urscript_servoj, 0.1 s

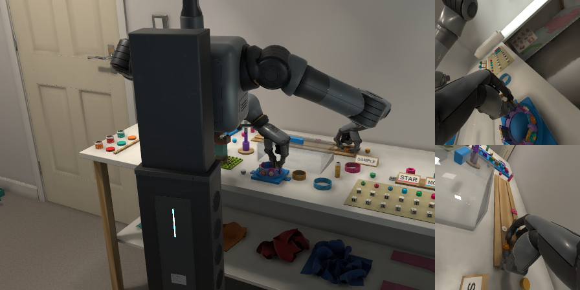R joints 12 64 -20 83 97 -56 -57, 535 -425 15, 1 1 -100, 63 78 1, 10, tips 17 28 108, 26 65 109, 6 44 75, -13 40 66. L joints 59 21 -93 116 43 -40 14, 257 -208 64, -1 -10 -99, 20 97 -10, 0, tips 16 -36 123, 24 -56 125, 6 -45 63, -14 -43 56. Torso joints 651. Base. Camera -1179 -463 725, 88 29 -38, 30 -95 -3
servoj([0.2128, 1.1127, -0.3491, 1.4521, 1.6921, -0.9843, -0.9988]) # right
rq_move(228) # right
set_thumb([0.017, 0.028, 0.108]) # right
set_index([0.026, 0.065, 0.109]) # right
set_middle([0.006, 0.044, 0.075]) # right
set_ring([-0.013, 0.040, 0.066]) # right
servoj([1.0338, 0.3698, -1.6273, 2.0288, 0.7585, -0.7066, 0.2487]) # left
rq_move(255) # left
set_thumb([0.016, -0.036, 0.123]) # left
set_index([0.024, -0.056, 0.125]) # left
set_middle([0.006, -0.045, 0.063]) # left
set_ring([-0.014, -0.043, 0.056]) # left
set_torso([0.651])
set_base([0.000, 0.000, 0.0000])

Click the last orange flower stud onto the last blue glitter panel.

servoj([0.2123, 1.1129, -0.3496, 1.4525, 1.6913, -0.9835, -0.9993]) # right
set_thumb([0.017, 0.028, 0.107]) # right
set_index([0.025, 0.064, 0.109]) # right
servoj([1.0276, 0.3669, -1.6318, 2.0187, 0.7545, -0.6997, 0.2441]) # left
set_thumb([0.019, -0.047, 0.120]) # left
set_index([0.023, -0.047, 0.121]) # left
set_ring([-0.013, -0.043, 0.056]) # left
set_base([0.000, 0.000, 0.0004])
